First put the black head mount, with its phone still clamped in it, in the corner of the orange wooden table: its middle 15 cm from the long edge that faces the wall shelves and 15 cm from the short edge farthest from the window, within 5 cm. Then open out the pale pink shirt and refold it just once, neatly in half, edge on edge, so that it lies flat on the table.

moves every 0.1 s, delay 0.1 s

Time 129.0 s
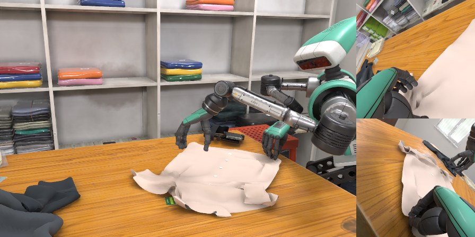C516 R592613532487598488429483432000t515540625i521551626m504549626r487547622l472549609e613562641 L513591492499599487589495455076t515498625i521407626m504407626r487408622l473407608e607567451

L512512444501494501500e526529494
L513513444501494501500
L512514445501494502500
L511515450502494502500
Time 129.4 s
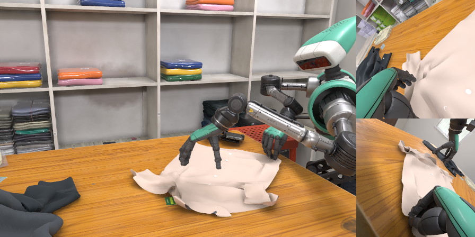C516 R592613532487598488429483432000t515540625i521551626m504549626r487547622l472549609e613562641 L518597469497599489593498463090t515506625i521400626m504401626r487401621l473403606e617579450

L509517458501495501500
L507519473500497500500
L503521487
L501523496
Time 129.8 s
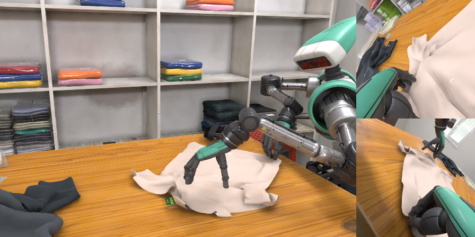C516 R592613532487598488429483432000t515540625i521551626m504549626r487547622l472549609e613562641 L520604457497599490595500467090t515506625i521400626m504401626r487401621l473403606e622585450

L500524499
L501524500
L501519500
L501511500
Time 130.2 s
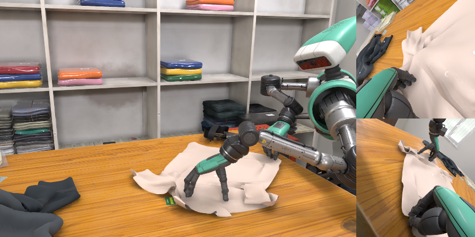C516 R592613532487598488429483432000t515540625i521551626m504549626r487547622l472549609e613562641 L520613457497599490595500468090t515506625i521400626m504401626r487401621l473403606e624588451

hold
L500504500
L500504500500500499500i501501500m500500499
L499504499
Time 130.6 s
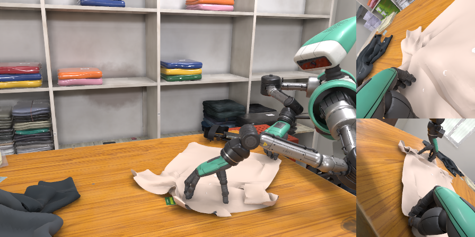C516 R592613532487598488429482432000t515540625i521551626m504549626r487547622l472549609e613562640 L520613457495599490595501468090t515506625i520400626m504401625r487401621l473403606e625588451

L496504495500501499500
L493503491500503498500i501501500
L491504488500504498500
L490504487499505499500m500500501
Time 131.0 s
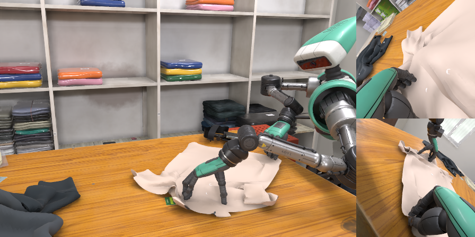C516 R592613532487598488429482432000t515540625i521551626m504549626r487547622l472549609e613562641 L518614454495599491593501464090t515506625i522401625m504401625r487401621l473403606e622587451

L491504487499504499500i499501500
L491504487499504499500
L490504487499504499500t499499500m500499500
L491504488500504499500i499501500
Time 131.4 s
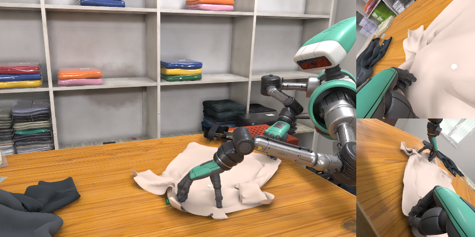C516 R592613532487598488429482432000t515540625i521551626m504549626r487547622l472549609e613562640 L514614450494599491591501458090t516506624i522401625m504401625r487401621l473403606e618584451

L494504491
Lt498499499
Lt497499500i499501501
L500504498499500499500
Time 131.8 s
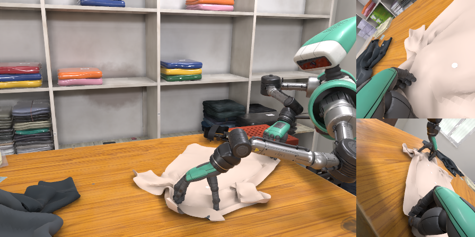C516 R592613532487598488429482432000t515540625i521552626m504548626r487547622l472549609e613562640 L512614448494599491590501457091t516506624i521400625m504401625r487401621l473402606e616582451

Lt497498500
Lt496498500i498501500m500499500
L500498499
L501481500
L506467501499498498500t499494500i500505500m500504500r500505500l500505502
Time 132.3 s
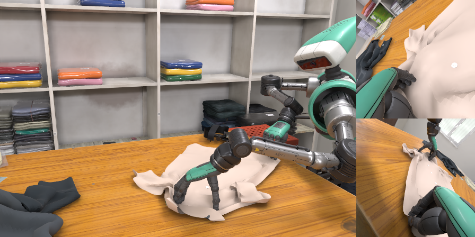C516 R592613532487598488429482432000t515540625i521552626m504548626r487547622l472549609e613562640 L512613448494599491590501456090t515505624i520400625m504400625r487401621l473402606e616582451

L517464501496493495500t501489500i501509500m500511500r500511500l500510503
L528472499493489492500t502488500i501511500m500512500r500513500l500512503
Ri497473486 L534480497491487491500t501488500i501511500m500512500r500513500l499512501
L537484495491486490500t501488500i500511500m500512500r500512500
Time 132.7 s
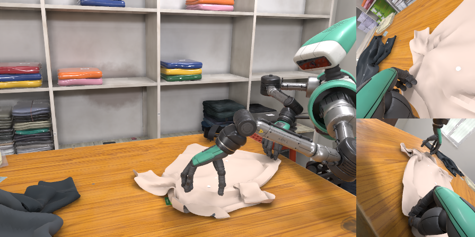C516 R592613532487598488429483432000t515540625i521551626m504548626r487547622l472549609e613562641 L521600447503599484594492466067t515493624i521412626m504411625r487413621l474417611e618582450

L538485495491485490500t500489500i500511500m500512500r500512500
L535485496491486491500t500490500i500512500m500512500r500506500l500505499
Rt506545472 L529488497492488492500t501489498i500507499m500503499r500504500l500502499
L521491497495492493500t500502500i500501500m500501500r500501500l500499500
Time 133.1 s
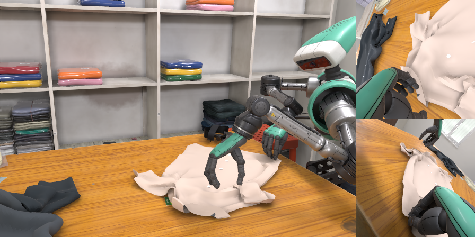C516 R592613532487598488429483432000t515540625i521551626m504548626r487547622l472549609e613562641 L535594444518595474597478487039t515480624i521426626m504426625r487425621l473424609e622583449

L511495498498496496500t500499500i500501500m500502500r500503500l500501500
Lt500489498i500508499m500505499
Lt500501500i500501500m500501500r500501500l500500499
Lt500496500i500503500m500502500r500501500l500501500
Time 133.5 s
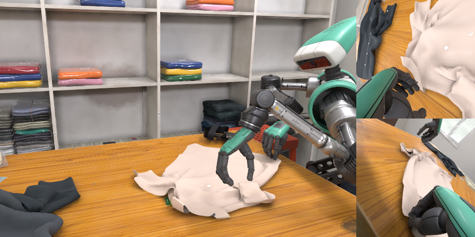C516 R592613532487598488429483432000t515540625i521551626m504548626r487547622l472549609e613562641 L540593444524593472596473493028t515473623i521431625m504429624r488428621l473425609e622583449

Lt500505502i500497501m500500501e502495498
Le507488495
Lt500503500e509484494
Le508485495
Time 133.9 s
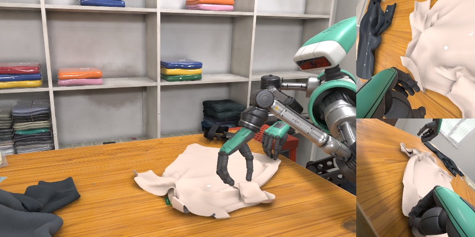C516 R592613532487598488429483432000t515540625i521551626m504548626r487547622l472549609e613562641 L540593444524593472596473493033t515477625i521429626m504429625r488428621l473426609e624579448

Le509483495
Le510482495
Le508483496
Le506484496
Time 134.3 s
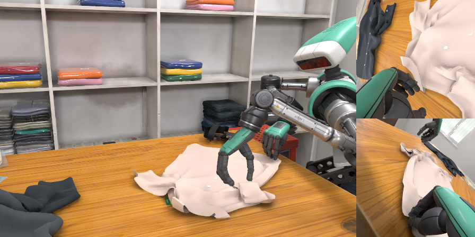C516 R592613532487598488429483432000t515540625i521551626m504548626r487547622l472549609e613562641 L540593444524593472596473493034t515478624i521429626m504429625r488428621l473426609e628572446

Re500499500 Le507483497
Le507483498
Le508481498
Le505485499
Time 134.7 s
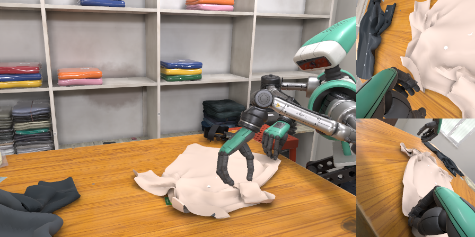C516 R592613532487598488429483432000t515540625i521551626m504548626r487547622l472549609e613562640 L540593444524593472596473493034t515478624i521429626m504429625r488428621l473426609e630565445

hold
hold
hold
hold
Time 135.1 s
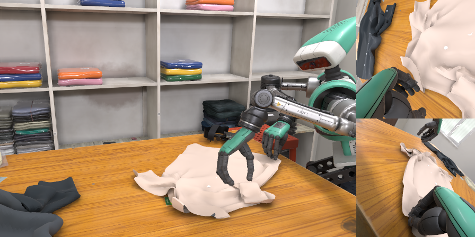C516 R592613532487598488429483432000t515540625i521551626m504548626r487547622l472549609e613562640 L540593444524593472596473493034t515478624i521429626m504429625r488428621l473426609e631563445

L502501502499499499500
L507512511499497496500e500505500
L512523521500495492500e496513501
L514527522500495491500e496514501
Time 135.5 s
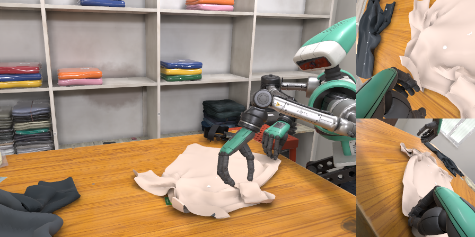C516 R592613532487598488429483432000t515540625i521551626m504548626r487547622l472549609e613562640 L542596447528592472595470496034t515478624i521429626m504429625r488428621l473426609e631565445

L512526518500496493500e497513501
L509521510500498496500e502511500
Rt507541474m501491495 L507520504e504511500
Re500500500 L505518501e505513501
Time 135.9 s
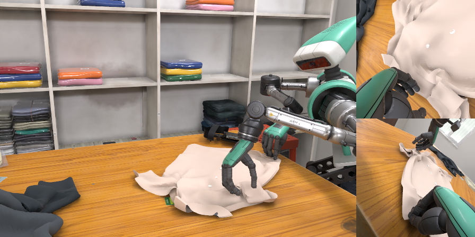C516 R592613532487598488429483432000t514544624i521551626m504544623r487547622l472549609e613562640 L547606453537589473592461500034t515478624i521429626m504429625r488428621l473426609e631570445

L504517501e505515502
L503510501
hold
hold
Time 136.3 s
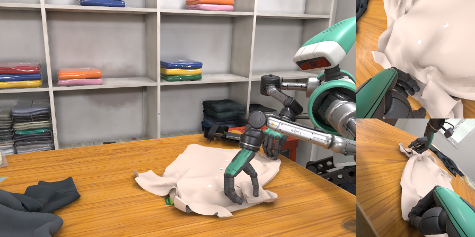C516 R592613532487598488429483432000t515544624i521551626m504544624r487547622l472549609e613562641 L548611453537589474592461500034t515478624i521429626m504429625r488428621l473426609e632574446

L500500500
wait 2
L501500500
L504500502
L508499504t500498501i501503500m500503500r500502500l500502500
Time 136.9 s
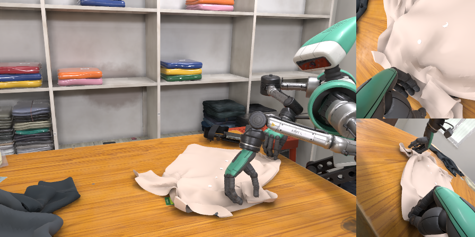C516 R592613532487598488429483432000t515544624i521551626m505544624r487547622l472549609e613562641 L548611453537589474592461500034t515478624i521429626m504429625r488428621l473426609e633574446

L507499504t500496500i500506500m500505500r500504500l500505500
Lt500495500i500506500m500505500r500504500
Lt500495500i500506500m500505500r500504500l500505500
Lt500496500i500506500m500505500r500504500l500505500
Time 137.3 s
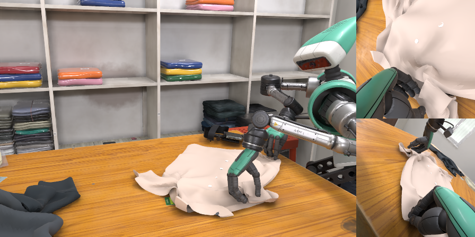C516 R592613532487598488429483432000t515544624i521551626m504544624r487547622l472549609e613562640 L550611454537589474592461500023t515473624i521436626m504435625r488433621l473431609e634575446

Lt500496500i500506500m500505500r500504500l500505500
Lt500496500i500506500m500505500r500504500l500505500
Lt500496500i500507500m500505500r500504500l500505500
Lt500496500i500507500m500505500r500504500l500505500
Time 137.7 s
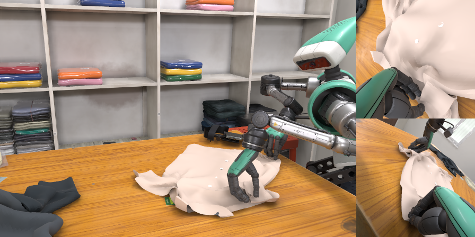C516 R592613532487598488429483432000t515544624i521551626m504544624r487547622l472549609e613562640 L550611454537589474592461500011t515468624i521443626m504441626r488438621l473437609e634575446

Lt500495500i500507499m500505500r500504500l500505500
Lt500495500i500507499m500505500r500504500l500505500
Lt500495500i500506499m500506500r500504500l500505500
Lt499495500m500506500r500505500l500505500
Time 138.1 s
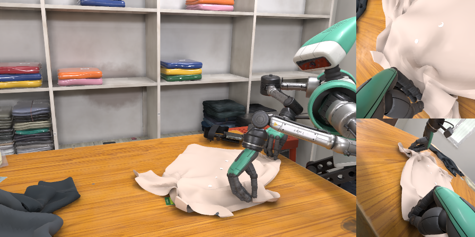C516 R592613532487598488429483432000t515544624i521551626m504544624r487547622l472549609e613562640 L550611454537589474592461500002t515464625i521449626m504446626r488442621l473443609e634575446

Lt500493500m500506500r500505500l500506500
Lt500495499m500501499r500505500l500506500
Lt502479492i498511495m500505497r500507500
Lt505463482i497520491m501509495
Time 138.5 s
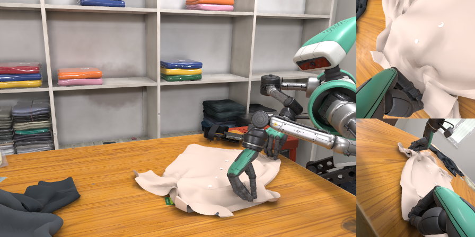C516 R592613532487598488429483432000t515544624i521551626m504544624r487547622l472549609e613562640 L550611454537589474592461500000t513462625i521451625m504452625r487449622l473451610e634575446

Lt508454472i497526486m501512493
Lt509458474
Li497521488
L501499500i497520488
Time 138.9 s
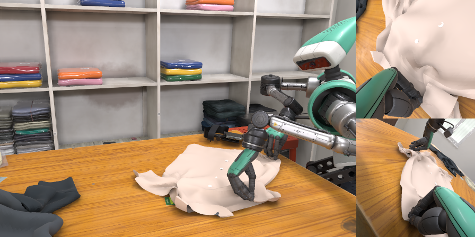C516 R592613532487598488429483432000t515544624i521551626m504544624r487547622l472549609e613562641 L550611454537589474592461500000t512456623i521456623m504451626r488453621l473451609e634575446

L502493500t509462476
L503485499
L506481498500500503500
L509480497501501506500
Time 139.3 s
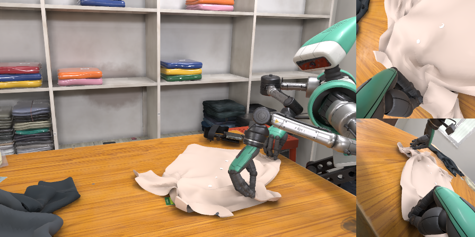C516 R592613532487598488429483432000t515544624i521551626m504544624r487547622l472549609e613562640 L551606454536589474593463500000t512455623i521455624m504450626r488453621l473451609e635575446

L512480497501502508500
L513482497501503509500
L509489498m501514492
hold
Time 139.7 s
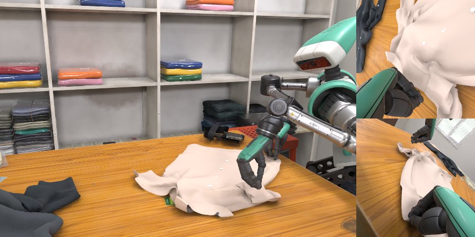C516 R592613532487598488429483432000t515544624i521551626m504544624r487547622l472549609e612562641 L555600452525593474596473497000t512454623i521456624m504450626r488453621l473451609e642579447

L500499500
Lt503503501i500495501m500500499r500496500l500496500
Lt502504501i501494502m499499500
Lt503492496i500501499m499502498
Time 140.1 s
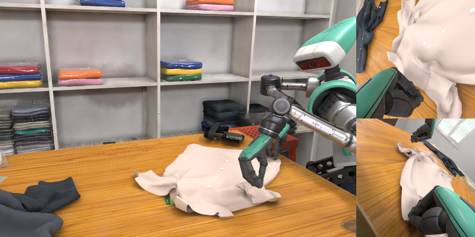C516 R592613532487598488429483432000t515544624i521551626m504544624r487547622l472549609e613562641 L555600452526593474596473497000t512458623i521451625m504449626r488450621l473448609e642579447

Lt503485494i500507498m500504498
Lt502494498i500502499m500501499
L500500500t502498499i501500500m500499500r500498500l499498500
Lt501508501i500491502m499492501r500491501l498492500
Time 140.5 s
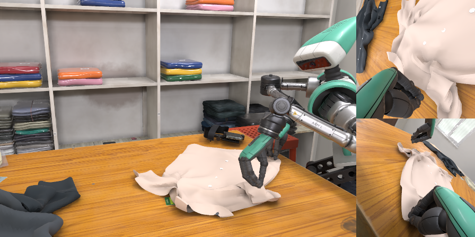C516 R592613532487598488429483432000t515544624i521551626m504544624r487547622l472549609e613562641 L555600452526593474596473497000t513456623i523450625m503448625r488449621l473447609e642579447

Lt501518501i501484502m499485501r500489500l499486500
Lt500520501i500482501m501483500r500486500l500485500
Lt500514501i500485500r500489500
Li498493499l501494500
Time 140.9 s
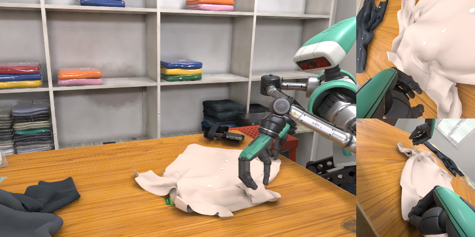C516 R592613532487598488429483432000t515544624i521551626m504544624r487547622l472549609e613562641 L555600452526593474596473497025t513473624i523434627m503433626r487435622l472432610e642579447

Lt501502500m500499500
Lt501500500i499501499
Lt501499500i499501499
hold
L497501503497498500500
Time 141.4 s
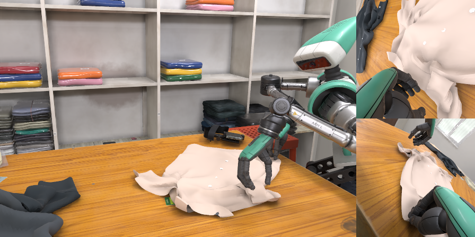C516 R592613532487598488429483432000t515544624i521551626m504544624r487547622l472549609e613562640 L555600452526593474596473497030t514476624i521431625m503430626r487431622l473428610e642579447

L490503507492495499500
L485506511488492497500
L485508512486491496500
L489511510488492497500
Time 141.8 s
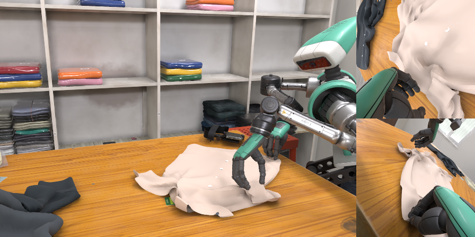C516 R592613532487598488429483432000t515544624i521551626m504544624r487547622l472549609e613562640 L552602455530589466595470508030t515476624i521431625m503430626r487431622l473428610e637576446

L494513506
L498514503
L502515501
L503515501e505506501
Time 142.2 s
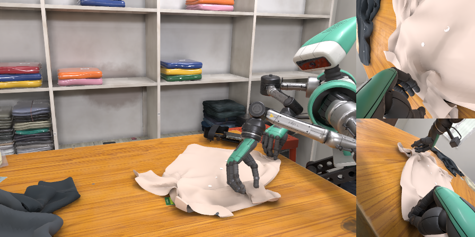C516 R592613532487598488429483432000t515544624i521551626m504544624r487547622l472549609e613562640 L550608457534585460594470515030t515476624i521431625m503430626r487431622l473428610e632573446

L504513500e507508501
L506510501500500500500
L509505502
L510501503
